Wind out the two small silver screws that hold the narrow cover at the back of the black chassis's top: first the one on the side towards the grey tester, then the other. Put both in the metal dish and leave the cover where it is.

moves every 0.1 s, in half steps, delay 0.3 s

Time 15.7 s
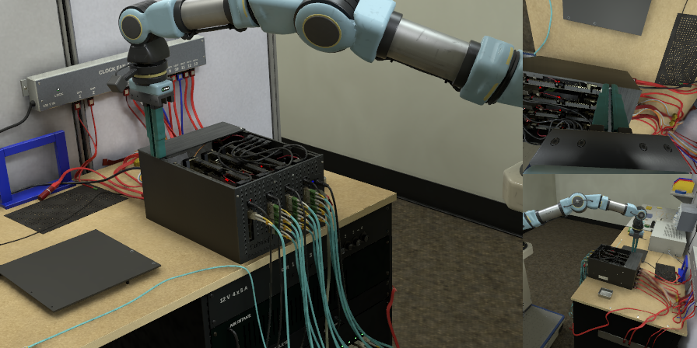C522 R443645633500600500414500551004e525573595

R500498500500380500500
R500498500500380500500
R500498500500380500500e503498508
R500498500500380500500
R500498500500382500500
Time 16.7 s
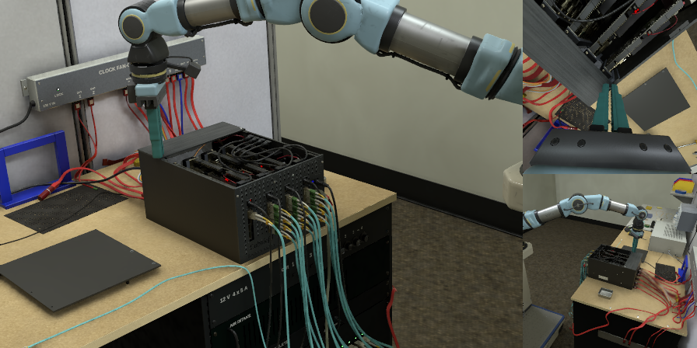C522 R443645633500600500514500401004e527572602

R500498500498380501500
R500498500500380500500
R500498500500380500500
R500498500500380500500
R500496500500398503510
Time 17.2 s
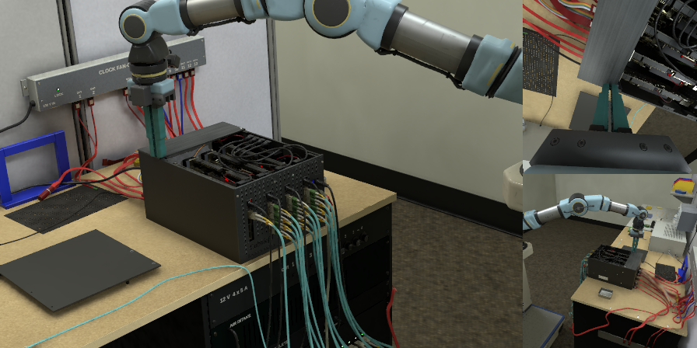C522 R443645633500600500595500469004e528572606

R500496500500480503500
R503494500500568500500
R502496499500612500500
R502496499500620500500
R502498499500620500500
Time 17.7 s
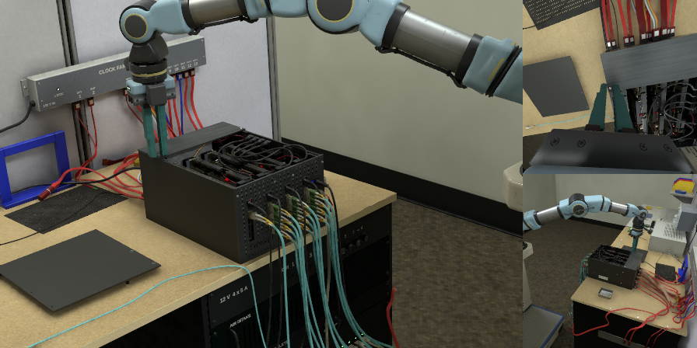C522 R443644633500600500598500520014e529572607

R503498500500620500500
R502498499500620500500
R500498500500618500500
R500500500500618500500
R502498499500620500500
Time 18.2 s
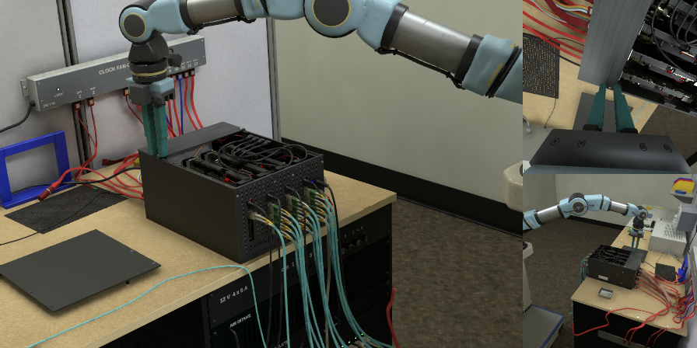C522 R443644633500600500569500428014e528571604

R502498499500620500500
R502498499500620500500
R503498500500620500500
R503498500500620500500
R502498499500618500500
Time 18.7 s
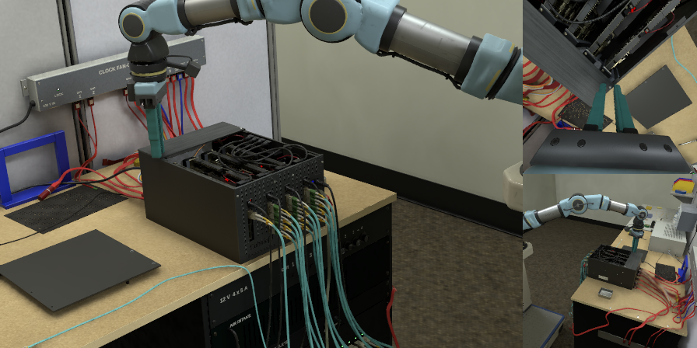C522 R443644633500600500455500411014e526572600

R500498500500618500500
R500496500500620500500
R502498499500620500500
R503498500501620502500
R502500499501620502500
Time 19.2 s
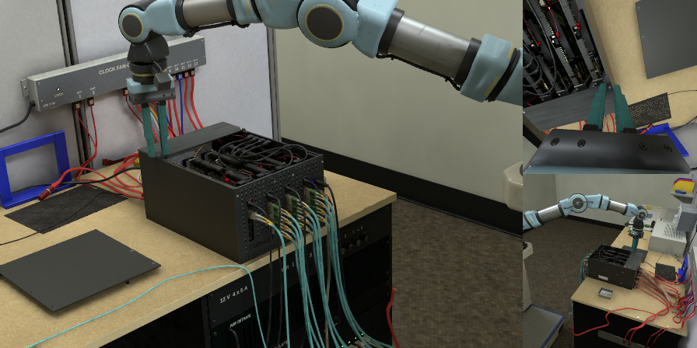C522 R443644633500600500400500502014e525573597

R500500500500620500500
R500502500500610500500
R502502499500570500500
hold
hold
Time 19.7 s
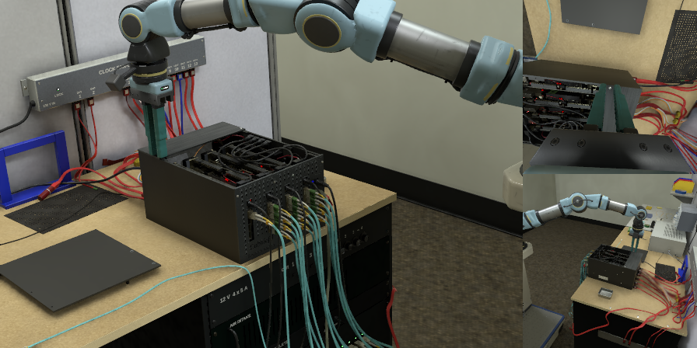C522 R443645633500600500456500590014e524574593

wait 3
R501500502
hold
hold
R503500500500500500486
hold
hold
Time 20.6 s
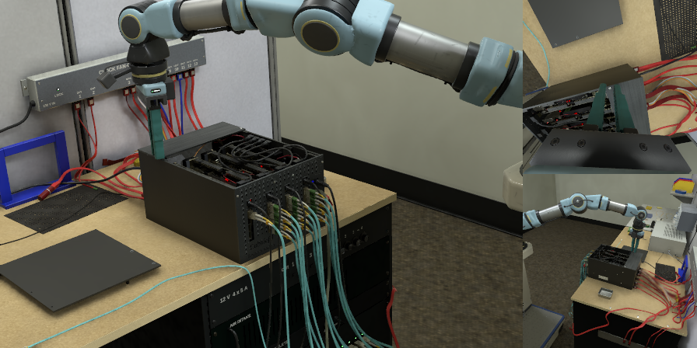C522 R443645633500600500466500594014e523574593

hold
R502500499500492500500
R503500500500450500500
R503500500500406500500
R503498500500386500500
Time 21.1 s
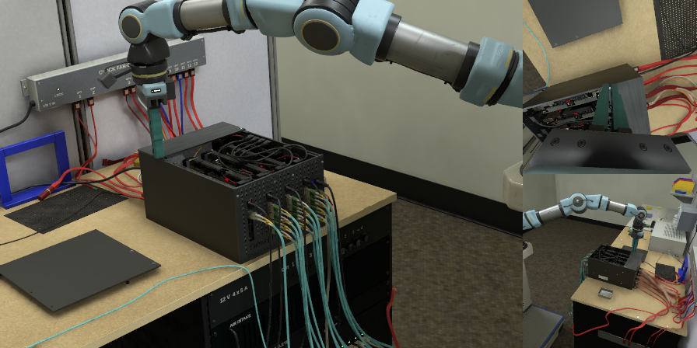C522 R443645633500600500464500593004e524574593

R503498500500382500500
R503498500500380500500
R503498500502380499500
R503498500502380499500e500502507
R503498500499380498500
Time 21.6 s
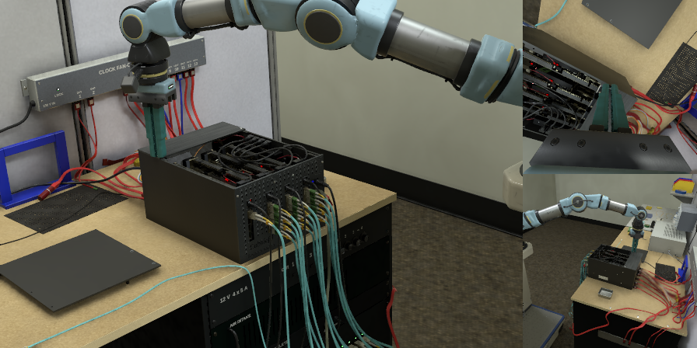C522 R443645633499600500400499508004e525572596

R503498500499380498500
R503498500500380500500
R503498500500380500500
R503498500502380499500
R503498500502380499500
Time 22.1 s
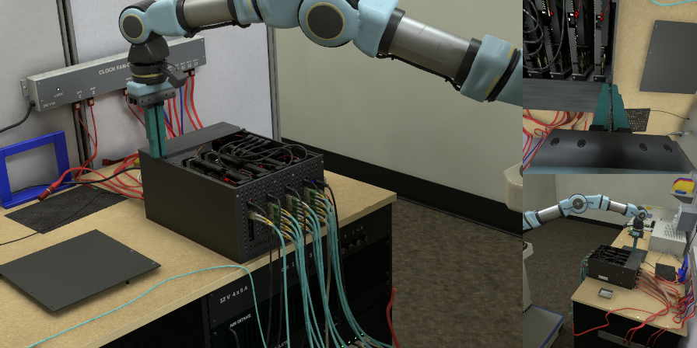C522 R443645633500600500440500420004e526572599

R503498500500380500500
R503498500500380500500
R504498502500382500500
R504498502500382500500
R504498502502380499500
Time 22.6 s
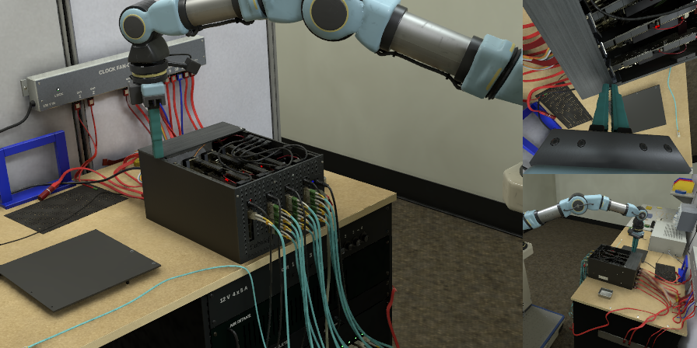C522 R443645633500600500546500411004e528571603

R504498502502380499500
R504498502502380499500
R504498502500380500500
R502498503500380500500
R502498503502380499500
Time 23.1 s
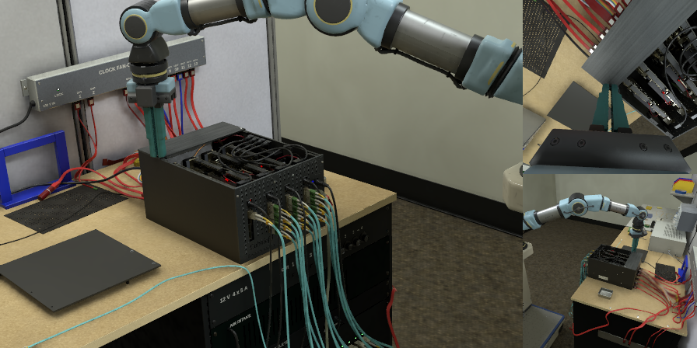C522 R443645633500600500600500502004e529571607

R502498503502398499510
R502496503500480500500
R503494500500568500500
R500494497500612500500
R500496497500620500500
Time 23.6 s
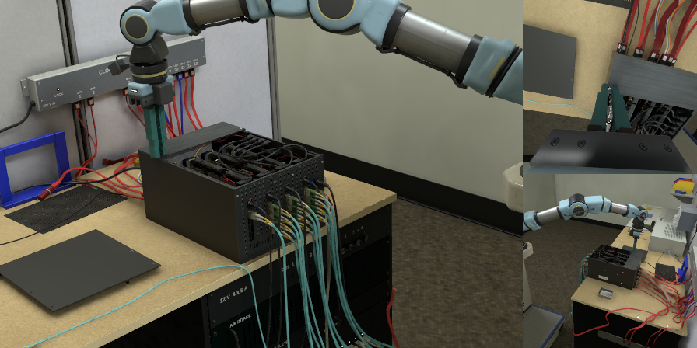C522 R444645634500600500567500574014e530572610

R502498499500620500500
R502498499500620500500
R502498499500618500500
R500498500501618502500
R500498500501620502500
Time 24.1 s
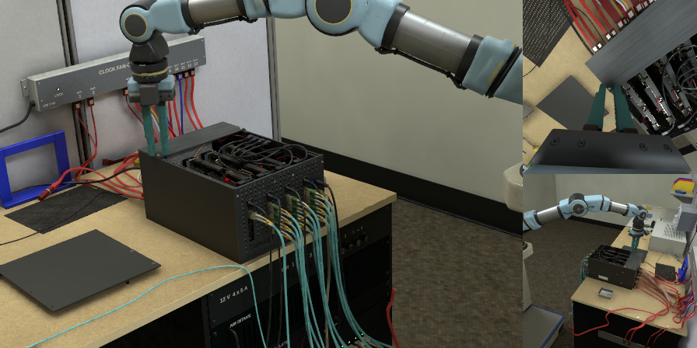C522 R444644633500600500594500465014e529572606

R502498499500620500500
R502498499500620500500
R500498497500620500500
R502498499500620500500
R502498499500620500500
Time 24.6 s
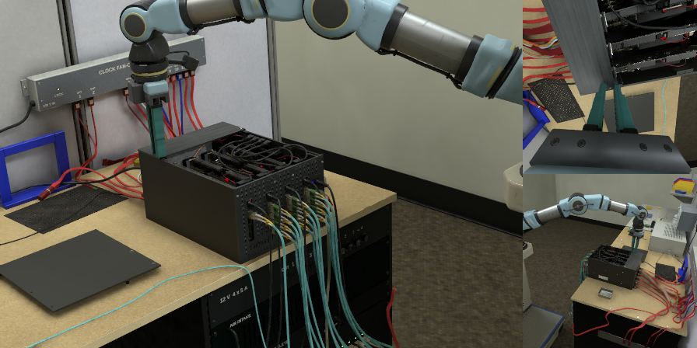C522 R443644633500600500509500400014e528571602

R501498502500618500500
R501498502500618500500
R502498499501620502500
R502498499501620502500
R502496499498620501500
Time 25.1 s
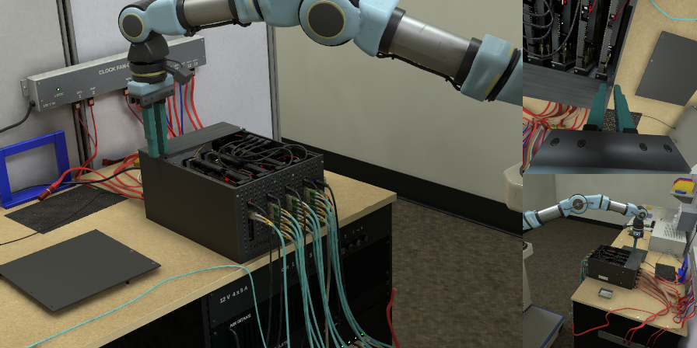C522 R444644634501600500415501448014e526573599

R502498499498620501500
R501500502500620500500
R500504500500610500500
R502502499500570500500
hold
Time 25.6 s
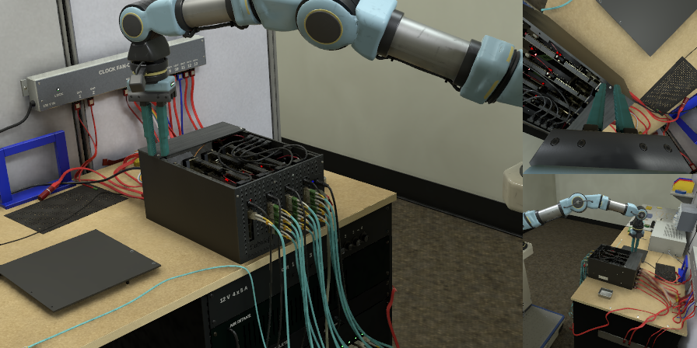C522 R444644633500600500411500545014e525573595

hold
hold
R500498500500500500486
hold
hold
hold
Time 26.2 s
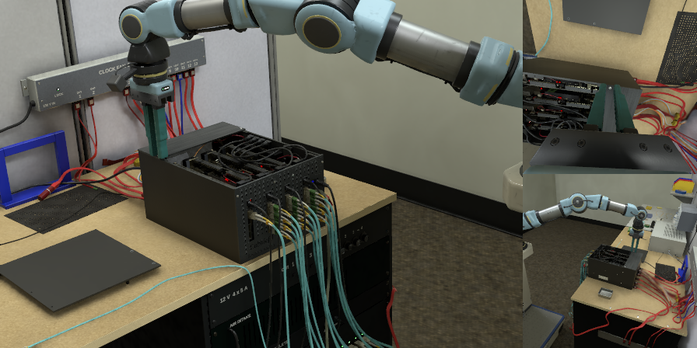C522 R444645633500600500429500570014e524574595

hold
hold
R503498500501474502500
R503498500500426500500
R503498500500392500500
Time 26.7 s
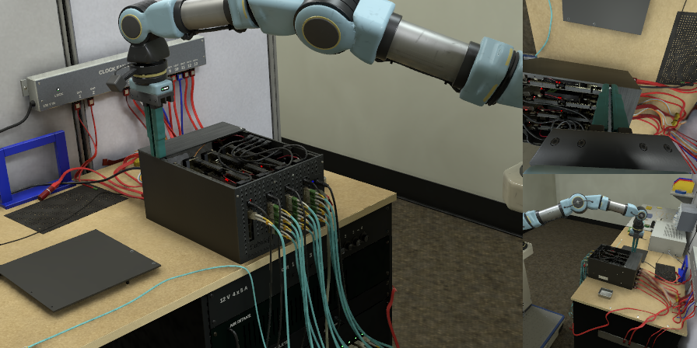C522 R443645633500600500429500570004e524574595

R503498500500382500500
R503498500500380500500
R503498500502380499500
R503498500502380499500
R503498500499380498500
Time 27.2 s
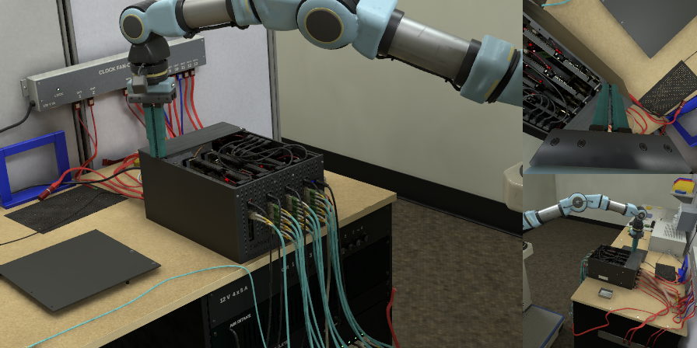C522 R443645633499600500400499497004e526572597

R503498500499380498500
R503498500500380500500
R503498500500380500500
R503498500502380499500
R503496500502380499500
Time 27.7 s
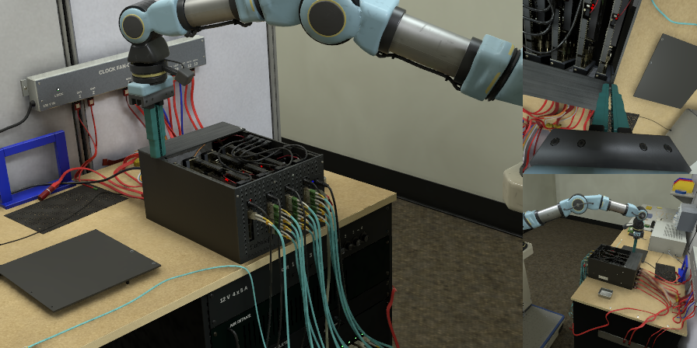C522 R443645633500600500470500405004e527572601

R503496500500382500500
R504496502500382500500
R504496502500380500500
R504496502500380500500
R504498502500380500500
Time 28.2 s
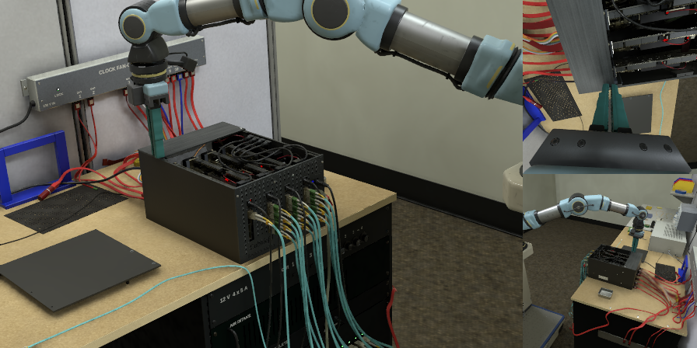C522 R443645633500600500564500423004e528571605

R504498502502380499500
R504496502502380499500
R504496502500382500500
R504498502500382500500
R502496503500434500510
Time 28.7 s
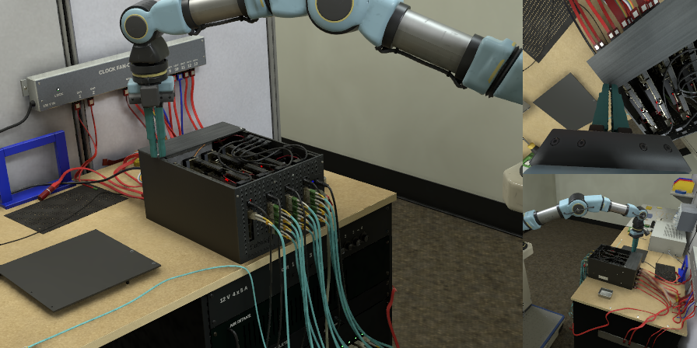C522 R443645633500600500593500536004e530572609

R502494503500528500500
R502494499500596500500
R500496497500616500500
R502498499500620500500
R502498499500620500500
